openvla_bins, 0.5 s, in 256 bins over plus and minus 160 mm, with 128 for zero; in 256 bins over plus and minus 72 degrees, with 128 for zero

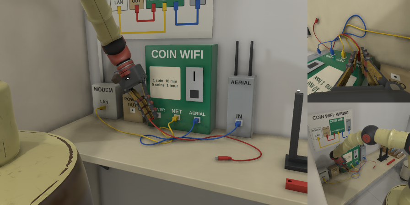R -8 42 973, 47 88 8, -77 37 52, 11. Camera 350, -3 -97 -25

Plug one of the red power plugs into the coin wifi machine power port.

131 127 133 128 128 128 0
